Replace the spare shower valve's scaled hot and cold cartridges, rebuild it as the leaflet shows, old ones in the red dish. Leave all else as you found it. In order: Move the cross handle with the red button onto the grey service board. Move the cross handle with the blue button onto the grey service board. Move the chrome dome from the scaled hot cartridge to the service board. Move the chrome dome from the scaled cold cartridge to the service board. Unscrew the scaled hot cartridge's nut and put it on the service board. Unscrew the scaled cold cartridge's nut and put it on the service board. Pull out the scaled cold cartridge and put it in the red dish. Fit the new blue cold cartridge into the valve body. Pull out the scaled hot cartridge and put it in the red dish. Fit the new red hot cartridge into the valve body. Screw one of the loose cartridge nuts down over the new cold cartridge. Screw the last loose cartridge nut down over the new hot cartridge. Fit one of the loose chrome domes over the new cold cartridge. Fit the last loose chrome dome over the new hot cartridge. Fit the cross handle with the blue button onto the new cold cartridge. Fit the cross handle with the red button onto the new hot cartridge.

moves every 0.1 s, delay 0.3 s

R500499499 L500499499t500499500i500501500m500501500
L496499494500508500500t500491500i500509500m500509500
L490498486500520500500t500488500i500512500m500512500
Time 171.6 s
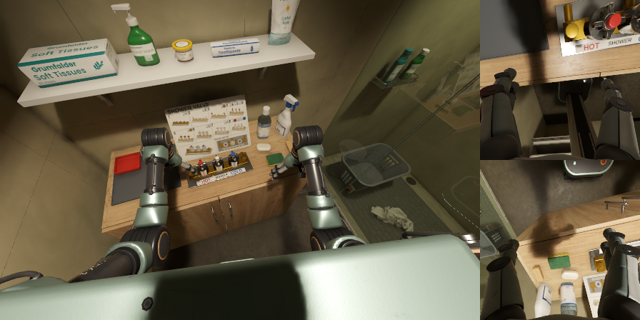C556 R551662341500600500401500489126t500425646i512574647m488574647e561628265 L431667343500600500599500512126t500575645i512426647m488426647e439622265 E494556

L486498480500532500500t500489500i500511500m500511500
L485498478500541500500t500492500i500511500m500511500
L485498479500545500500t500494500i500511500m500511500
L486498480500547499500t500494500i500511500m500511500
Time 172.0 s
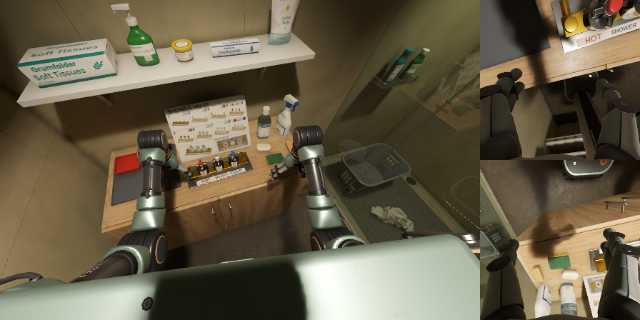C556 R551662341500600500401500489126t500425646i512574647m488574647e560627265 L428666338500600500599500484109t500564646i512438647m488438647e436624261 E494556

L486498481500547500500t500494500i500511500m500511500
L485498479500548500500t500493500i500511500m500511500
L485498479500542500500t500492500i500511500m500511500
L486498480500534500500t500492500i500510500m500510500
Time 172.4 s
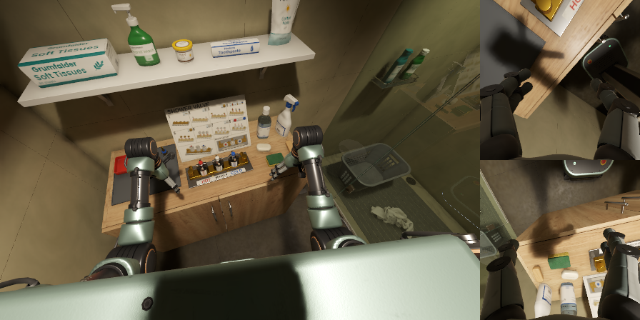C556 R551662341500600500401500489126t500425646i512574647m488574647e561627266 L422666331500600500573500432090t500557646i512449647m488449647e432626255 E494556

L490498486500522500500t500491500i500505500m500505500
L496499493500510500500t500491500i500503500m500503500
Lt500491500
Lt500499499i500504499m500504499
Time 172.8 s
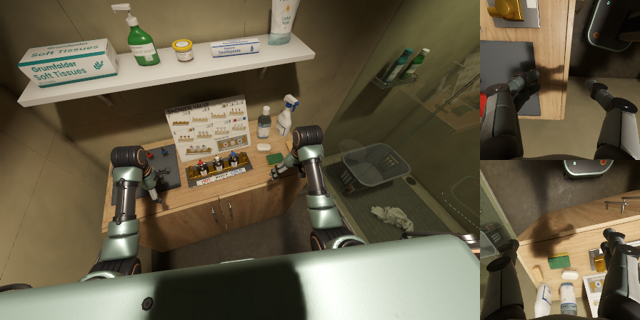C556 R551662341500600500401500489126t500425646i512574647m488574647e561627266 L416665323500600500525500403068t500547646i512462647m488462647e424627247 E494556

Lt500491498i500511498m500511498
L500499499t500496499i500503499m500503499
Lt500499500i500497500m500497500
L499498497t500502501i500494501m500494501
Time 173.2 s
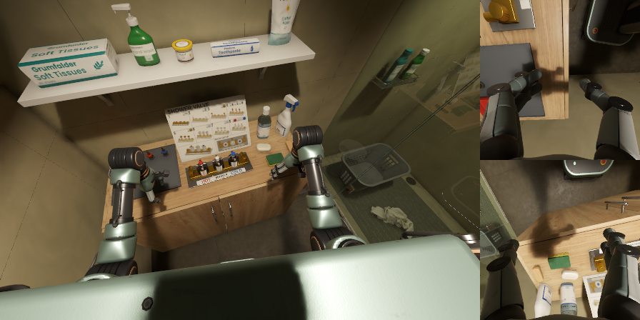C556 R551662341500600500401500489126t500425646i512574647m488574647e561627266 L416665322500600500520500402057t500540646i512465646m488465646e422627245 E494556

hold
hold
hold
B500501499
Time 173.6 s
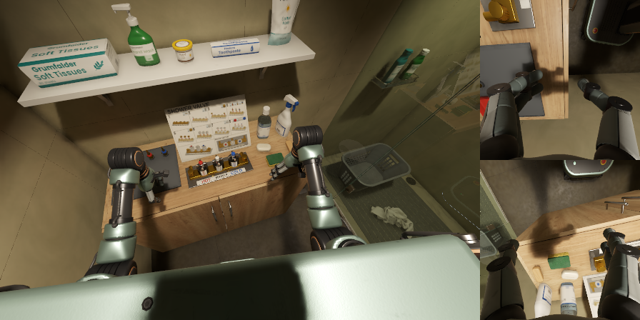C556 R551662341500600500401500489126t500425646i512574647m488574647e561627266 L415665322500600500520500402055t500537645i512465646m488465646e422627245 E494556

B501504492
B502510481
B503517467
B504524456
B505529445
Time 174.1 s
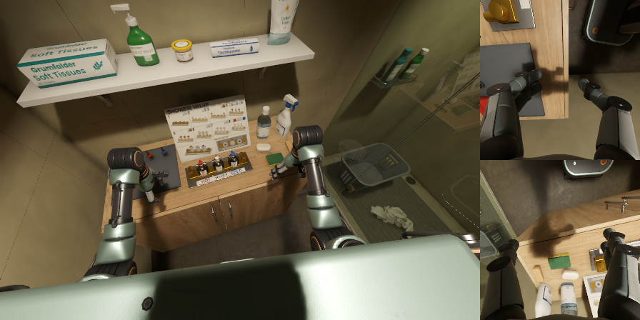C556 R551662341500600500401500489126t500425646i512574647m488574647e560627265 L415665322500600500521500402056t500537646i512464647m488464647e421627246 E494556

B506533437
B507537430
B508539426
B509540423
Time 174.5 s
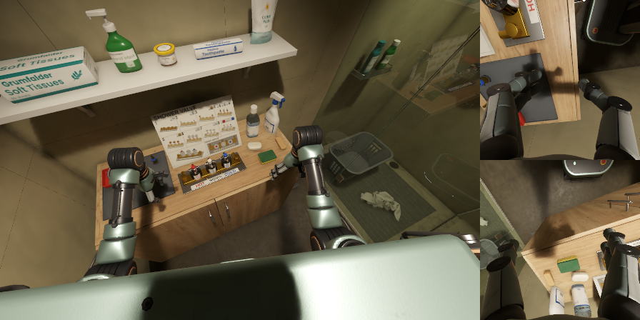C556 R551662341500600500401500489126t500425646i512574647m488574647e560627266 L415665322500600500521500402056t500537646i512464647m488464647e422627245 E494556

B509540423
B508538426
B507536430
B506531440
